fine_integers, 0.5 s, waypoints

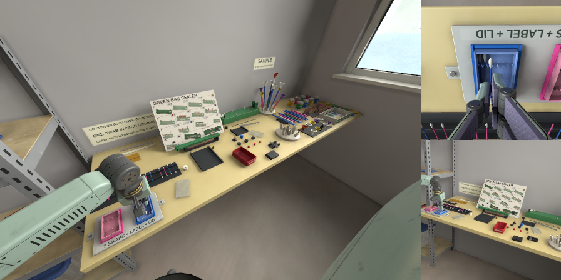R 608 29 46, 24 0 -97, 0 100 0, 1. Base. Camera 231 -44 556, 69 -41 -59, -51 -86 0
60835,2947,4637,43,28986,1,102,0,0,0

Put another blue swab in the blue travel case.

60855,2959,3301,49,28977,-16,1102,-4,-10,1
